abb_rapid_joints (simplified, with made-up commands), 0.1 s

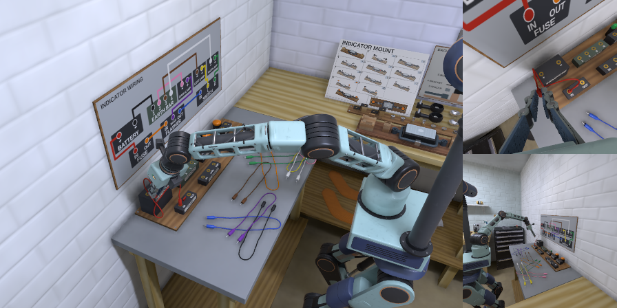R joints -50 51 -38 62 11 52 47, 699 285 167, 47 -14 -87, -38 -92 -6, 11. Torso joints 341. Base. Camera 147 967 1009, 31 -71 -63, -92 -40 0
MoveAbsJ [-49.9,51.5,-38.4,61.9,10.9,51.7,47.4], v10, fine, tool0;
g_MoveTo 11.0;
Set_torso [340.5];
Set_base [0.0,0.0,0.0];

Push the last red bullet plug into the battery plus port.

MoveAbsJ [-53.2,53.6,-43.2,66.7,6.5,40.7,49.5], v200, fine, tool0;
g_MoveTo 0.3;
Set_base [0.0,0.2,0.0];
